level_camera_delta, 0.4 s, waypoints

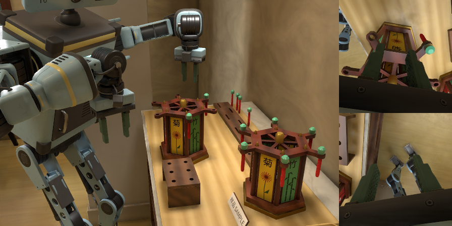R -162 418 809, 0 100 0, -84 0 -55, 52. L 69 396 1236, -1 100 0, 90 1 -43, 34. Base. Camera 683, -1 40 92, 100 3 0

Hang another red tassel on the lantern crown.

R500500500500500500500 L595497543500500500500 B500500500
